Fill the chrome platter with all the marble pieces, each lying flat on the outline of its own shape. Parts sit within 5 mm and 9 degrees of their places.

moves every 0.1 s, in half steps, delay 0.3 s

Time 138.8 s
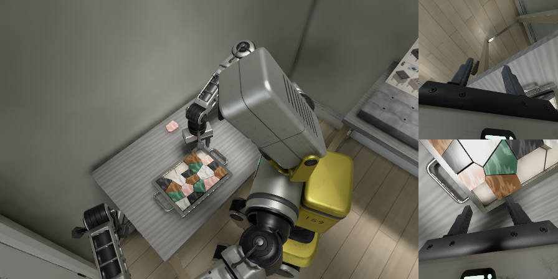C554 R488729402500600500404500472069e532652454 L428723307500600500503500600059e466665246

R457500550500610500500e497498499
R455500548500610500500e495500497
R455500548500610500500e490506495
R457500548502612499500e487502492
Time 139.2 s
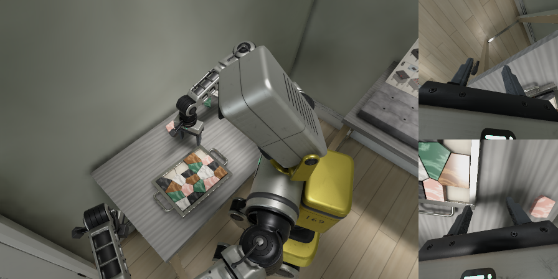C554 R479730413500600500414500551069e533653455 L428723307500600500503500600059e466665246

R457500548502612499500e487500492
R457500548500610500500e484502490
R459500547501608502500
R462506544501606502500
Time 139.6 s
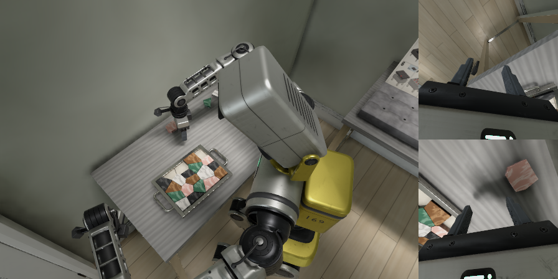C554 R469730423500600500478500598069e531654454 L428723307500600500503500600059e466665246

R466508536500600500500
R476510529500592500500
R485508518500568500500e487500492
R494504506500534500500e494496496
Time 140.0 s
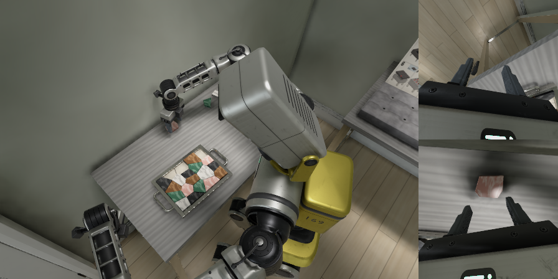C554 R461730433500600500555500584069e528655451 L428723307500600500503500600059e466666246

hold
R500500500
hold
R500508500
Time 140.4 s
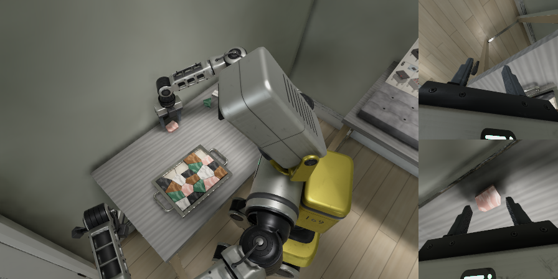C554 R457732438500600499588500548069e525656449 L428723307500600500503500600059e466665246

R502524499
R502532499
R499526498
R499516498
hold
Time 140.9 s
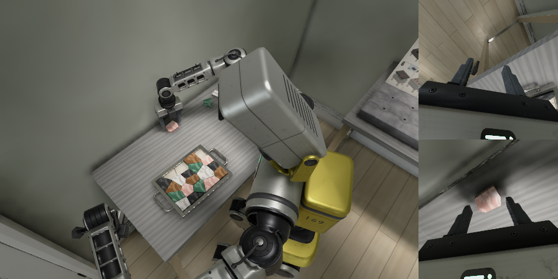C554 R457734437500600500588500548069e525657449 L428723307500600500503500600059e466666246

R500502500501500502460
R500500500501500502460
R500500500500500500460
R501500502500500500490
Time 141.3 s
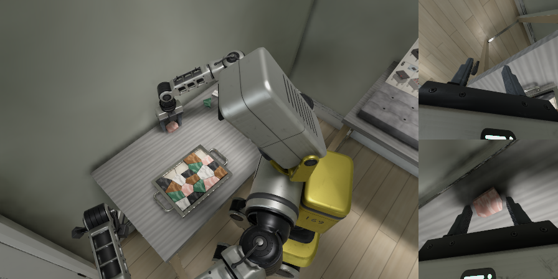C554 R457738437500600500588500548069e524659449 L428723307500600500503500600059e466666246

R500488500500500500490
R500466500500500500490
R503450484500502500500
R512450460
